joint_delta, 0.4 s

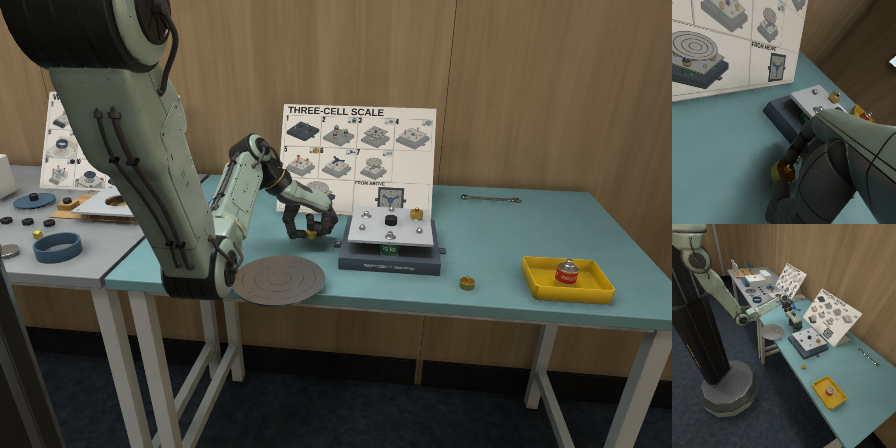R joints -53 18 92 -37 -94 64, 508 374 867, 4 -1 -100, 95 -31 4, 11, tips 23 34 128, 23 77 131, 8 52 80, -13 49 71. Torso joints 675. Base. Camera 19 -536 1405, 47 77 -44, 86 -52 0

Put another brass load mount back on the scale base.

R500504513499486490489t500506497i501491497m500502496r500502497 B500500500
